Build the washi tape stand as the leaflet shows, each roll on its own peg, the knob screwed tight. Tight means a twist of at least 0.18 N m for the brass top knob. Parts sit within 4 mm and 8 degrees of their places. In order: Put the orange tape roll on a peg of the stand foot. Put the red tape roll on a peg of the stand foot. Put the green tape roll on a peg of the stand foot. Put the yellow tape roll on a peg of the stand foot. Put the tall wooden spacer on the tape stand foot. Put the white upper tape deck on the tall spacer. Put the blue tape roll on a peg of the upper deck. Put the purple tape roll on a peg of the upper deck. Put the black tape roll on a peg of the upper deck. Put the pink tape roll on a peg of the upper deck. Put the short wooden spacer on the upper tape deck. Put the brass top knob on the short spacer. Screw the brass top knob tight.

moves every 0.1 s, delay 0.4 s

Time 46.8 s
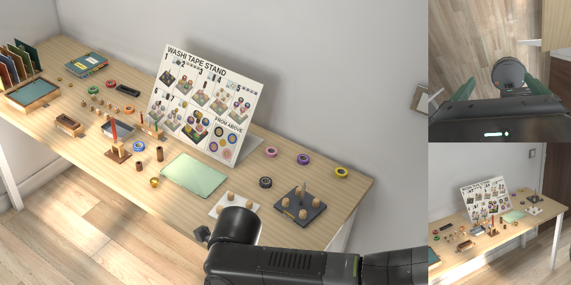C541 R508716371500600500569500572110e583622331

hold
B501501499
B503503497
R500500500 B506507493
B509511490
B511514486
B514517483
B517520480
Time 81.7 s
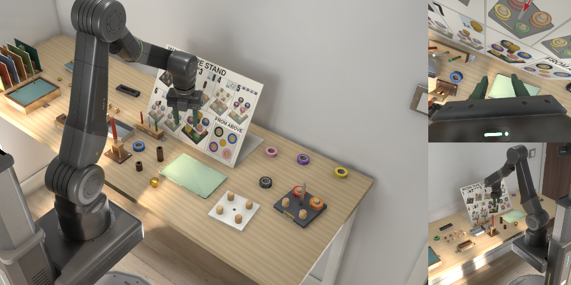C541 R474754565500600500598500481052e429632516

R452500540500501500500
R452499540
R453499541
R454499541
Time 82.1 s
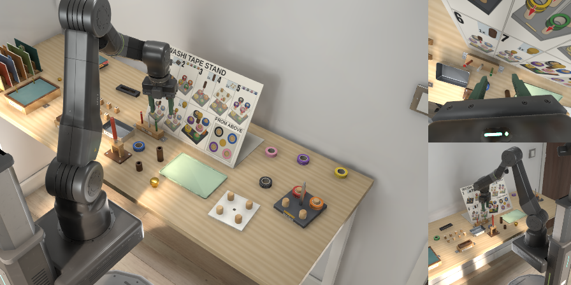C541 R453754582500600500598500480055e419633522

R454499542501501501500
R454499542
R455499542
R455500541
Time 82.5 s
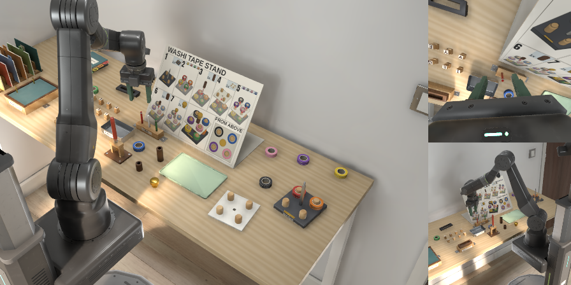C541 R432754600501600499598499479055e411637531

R454500541501501500500
R454499541
R455500542
R456503541
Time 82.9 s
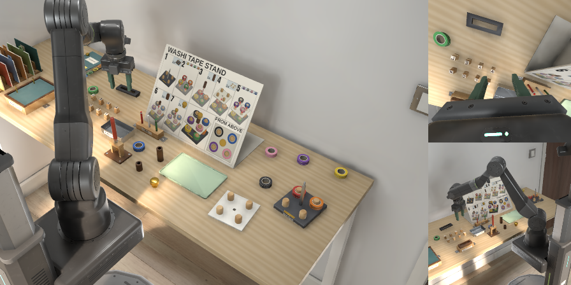C541 R413754619500600500598500479055e402645542

R460511537500501501500
R469525527
R481535517
R492536508
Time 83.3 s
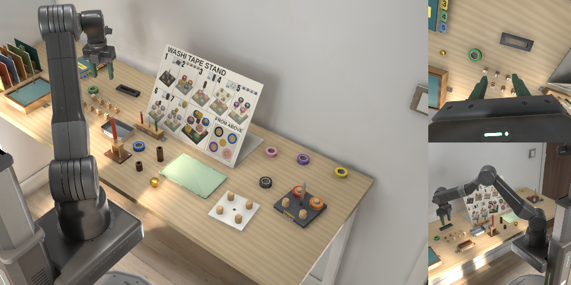C541 R393754637501600500597499478055e392656553

R498528501
R500515498
hold
hold
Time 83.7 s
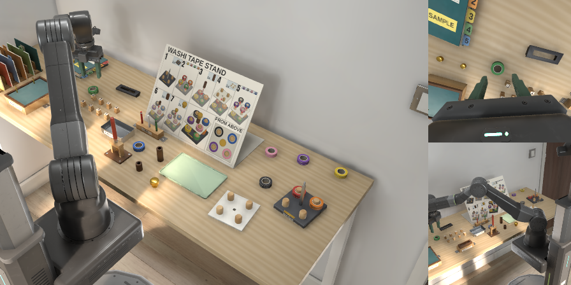C541 R379764650500600499597500477055e384672564

hold
hold
hold
R501498498
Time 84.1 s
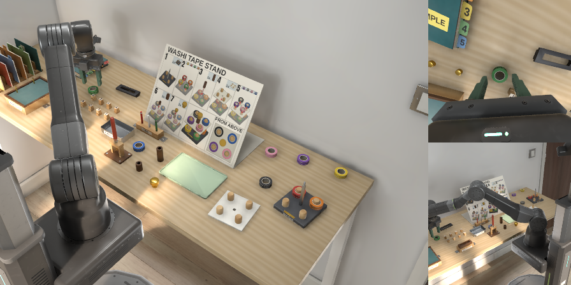C541 R379772651500600500597500477055e383676566

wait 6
R500508498
R500516497
R500520498
R500517499
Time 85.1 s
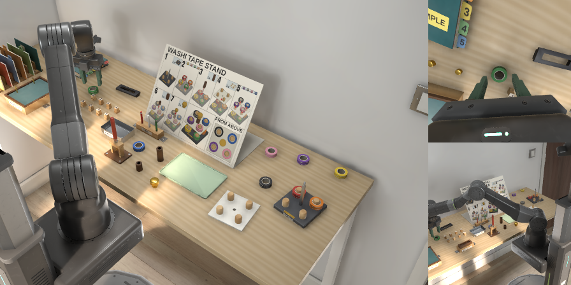C541 R379772651500600500597500477055e384676566

R500510499
R500503498
hold
R500499499500500500481
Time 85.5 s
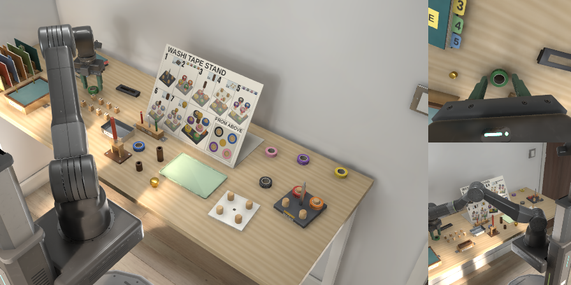C541 R379779650500600500597500477055e383678567

hold
hold
hold
hold
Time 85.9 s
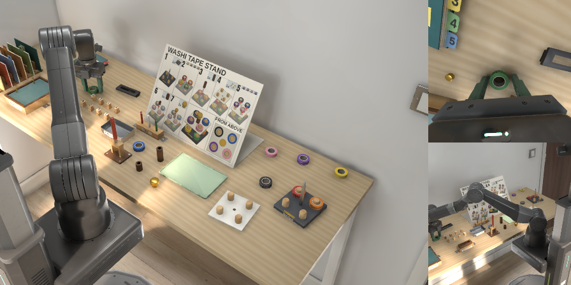C541 R379781650500600500597500477055e383679568

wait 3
R501482498
R503466496
R510455491501500500500
R518455483
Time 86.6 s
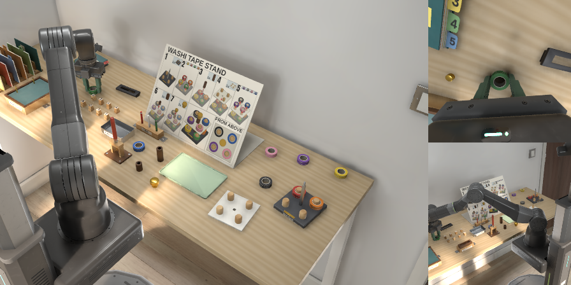C541 R379781650500600500597500477040e383680568

R530463472500502500500
R541475463500504500500
R546486459500505500500
R548491458499504499500
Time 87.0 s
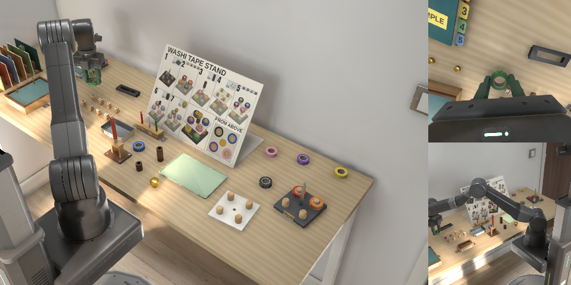C541 R382767648500600501597500477040e385672564

R548494457499504499500
R548495457500504500500
R548495457500504500500
R548494457500504500500
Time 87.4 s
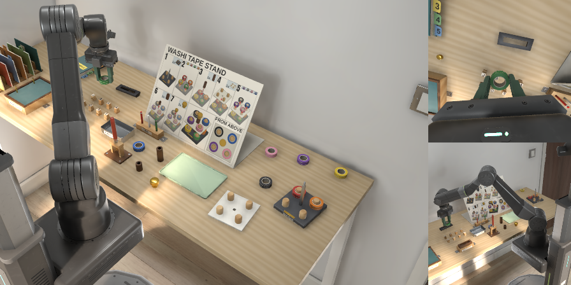C541 R399757632500600501596501471040e394655552

R548494457499503499500
R548494457499503499500
R548495458500504500500
R548494457500504500500
